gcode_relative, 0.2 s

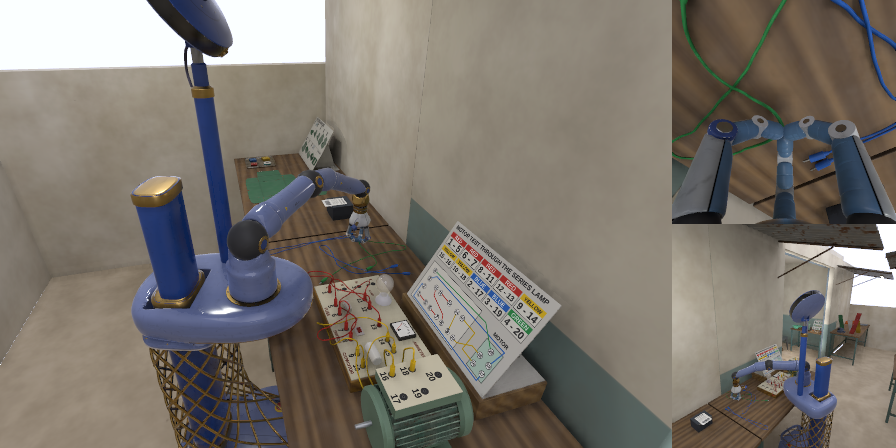R 383 546 40, 0 -1 -100, -69 72 -1, 0, tips 0 -9 133, 6 4 132, -5 4 133. Base. Camera 338 -886 909, -4 88 -48, 100 4 1

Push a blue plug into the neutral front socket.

G91 G1 X-0.6 Y0.4 Z-1.2
